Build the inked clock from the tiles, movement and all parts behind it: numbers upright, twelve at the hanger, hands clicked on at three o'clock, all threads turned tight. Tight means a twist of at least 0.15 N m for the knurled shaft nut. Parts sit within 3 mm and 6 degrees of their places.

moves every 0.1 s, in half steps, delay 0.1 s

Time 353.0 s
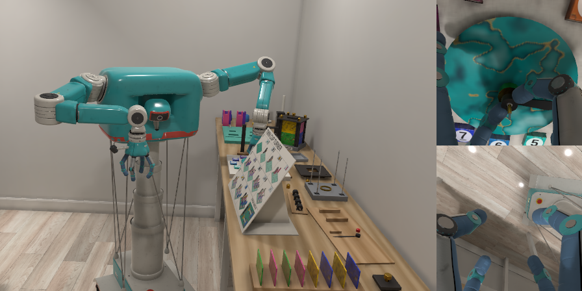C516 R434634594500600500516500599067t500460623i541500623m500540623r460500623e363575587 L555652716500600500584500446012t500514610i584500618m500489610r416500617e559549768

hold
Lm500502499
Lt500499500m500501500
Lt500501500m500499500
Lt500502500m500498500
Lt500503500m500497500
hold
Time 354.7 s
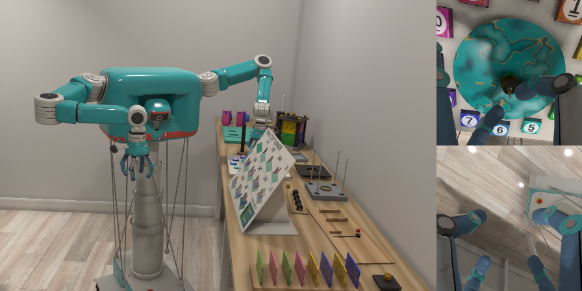C516 R434634594500600500516500599067t500460623i541500623m500540623r460500623e363575587 L555645716500600500584500446021t500517611i592500612m500483611r404500609e556548773

Li503500497
Li503500497
Li502500498
Li503500497
hold
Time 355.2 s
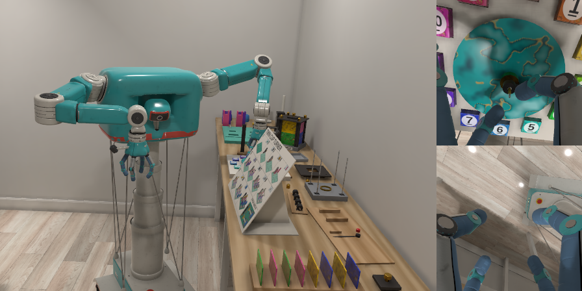C516 R434634594500600500516500599067t500460623i541500623m500540623r460500623e363575587 L555645716500600500584500446021t500517611i594500611m500483611r404500609e556548773

hold
Lt500491506i495500504m500511501r508500506
Lt500487506i488500509r517500512
Lt500489505i488500508m500511501
Lt500495504i475500513m500510501r526500513
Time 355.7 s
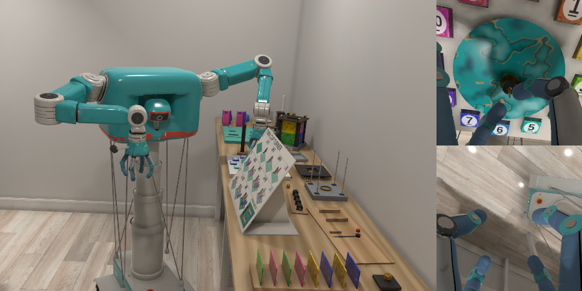C516 R434634594500600500516500599067t500460623i541500623m500540623r460500623e363575587 L555645716500600500584500446009t500511616i589500615m500489613r410500614e556548773

Li474500511m500506502r527500511
Lt500497500i473500509m500503504r527500509
Lt500495495i472500506m500500504r528500505
Lt500495494i472500503m500501504r528500502
Lt500497494i472500500r528500500
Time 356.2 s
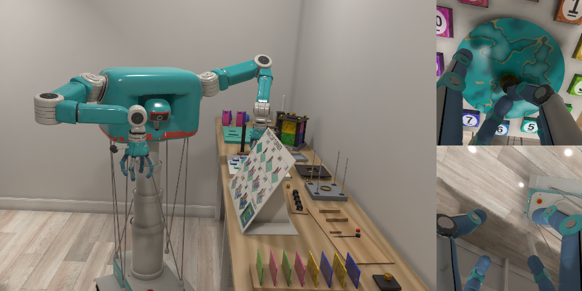C516 R434634594500600500516500599067t500460623i541500623m500540623r460500623e363575587 L555644715500600500584500446000t500505618i552500630m500496617r449500629e556548773

Lt500498494i472500497m500500504r528500497
Lt500500499i474500495m500497505r527500494
Lt500502504i479500494m500493506r521500494
Lt500500506m500489506
L498498501t500503506m500498500
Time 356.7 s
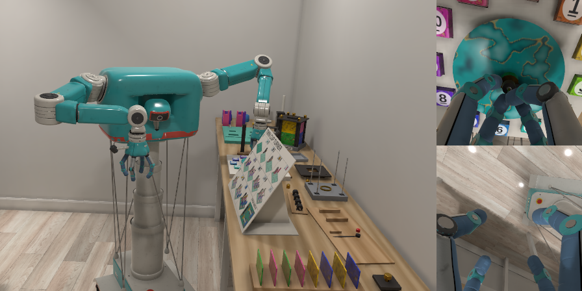C516 R434634594500600500516500599067t500460623i541500623m500540623r460500623e363575587 L555645715500600500584500446000t500504615i517500627m500492623r484500625e556548773

Lt500502504i497500498r502500499
Lt500503503m500503497
hold
Lt500502501
Lt500502501
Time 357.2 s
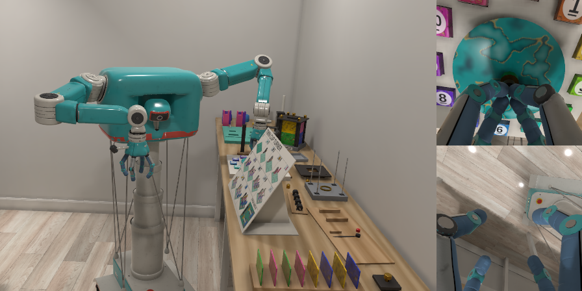C516 R434634594500600500516500599067t500460623i541500623m500540623r460500623e363575587 L555645715500600500584500446005t500509623i510500623m500490623r490500623e556548772

hold
L500502500t500501500
L500506500
L501508502
L499506503
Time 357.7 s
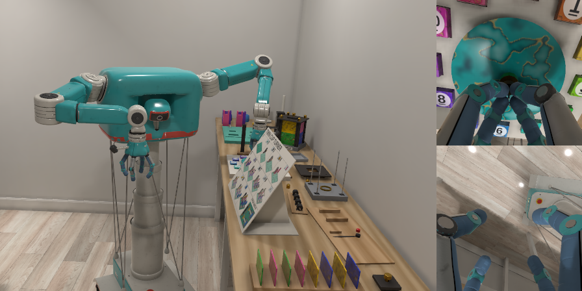C516 R434634594500600500516500599067t500460623i541500623m500540623r460500623e363575587 L555646715500600500584500446007t500510623i510500623m500490623r490500623e557548772

L498502501
hold
L498500501500508500500
L498500501500518500500
L500498500498522501500i501500501
